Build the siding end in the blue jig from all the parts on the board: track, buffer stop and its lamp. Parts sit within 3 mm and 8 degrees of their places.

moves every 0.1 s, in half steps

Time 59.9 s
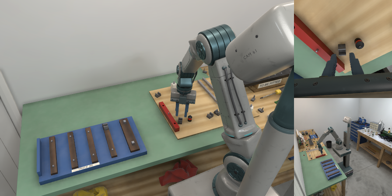C540 R542705457498599484598499481029e551585404

R496538499
R498542500
R500530500
R500514500
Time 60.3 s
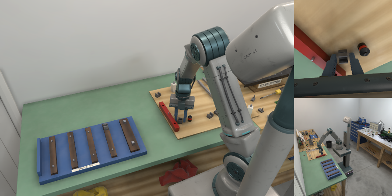C540 R541713457498599483598499481029e548589408

R500506500
hold
hold
R500498500502500500470
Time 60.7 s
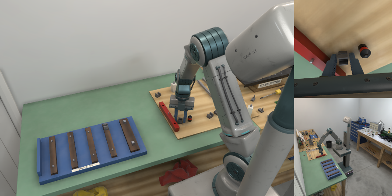C540 R541714457498599483598499481029e548589409

hold
hold
hold
hold
hold
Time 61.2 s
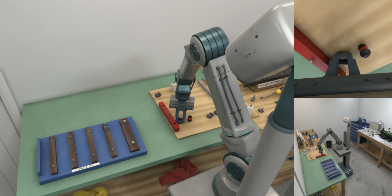C540 R541714457498599484598499481019e548589408

R500476500
R495450497e507480469
R473440484500496500500
R447446470500490500500
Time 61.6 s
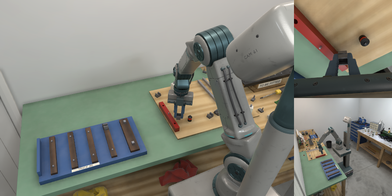C540 R537704455498599484599499483019e549585402

R427464459500488500500
R414482453498488500500
R407492450498486500500
R407496450500486500500
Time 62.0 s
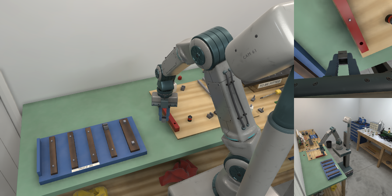C540 R518700445500599484600499493019e546583395

R409496449500488500500
R409498449500488500500
R407500450500488502500
R409500449500488502500
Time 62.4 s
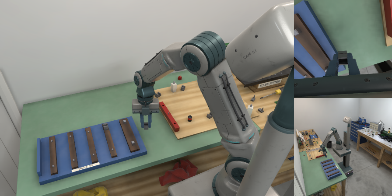C540 R500700435501599484600499501019e539585390

R409500451498488500500e458516480
R407500452498488500500
R407500450500488502500
R409498449500486502500
